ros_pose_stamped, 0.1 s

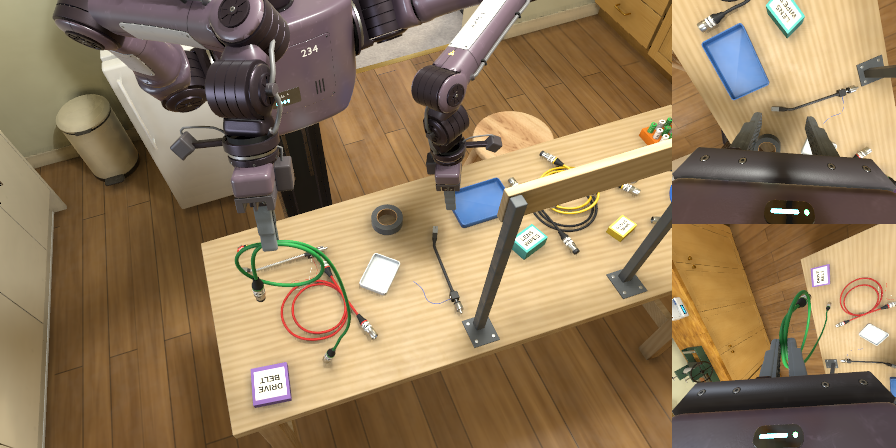R 567 -178 510, 38 -15 -91, -87 28 -41, 9. L 403 230 193, 8 12 -99, 83 -56 0, 58. Base. Camera 982 -188 1091, -56 14 -82, 38 92 -10
right_pose: {position: {x: 0.5671, y: -0.1776, z: 0.5104}, orientation: {x: -0.572, y: 0.793, z: -0.177, w: 0.115}}
right_gripper: {position: 0.0094}
left_pose: {position: {x: 0.4034, y: 0.2305, z: 0.1927}, orientation: {x: -0.880, y: -0.469, z: -0.062, w: 0.034}}
left_gripper: {position: 0.0585}
base: {forward: 0.0000, left: 0.0000, turn_left: 0.000}

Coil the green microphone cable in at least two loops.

right_pose: {position: {x: 0.5660, y: -0.1774, z: 0.5052}, orientation: {x: -0.572, y: 0.793, z: -0.175, w: 0.114}}
right_gripper: {position: 0.0000}
left_pose: {position: {x: 0.4036, y: 0.2304, z: 0.1924}, orientation: {x: -0.880, y: -0.469, z: -0.061, w: 0.034}}
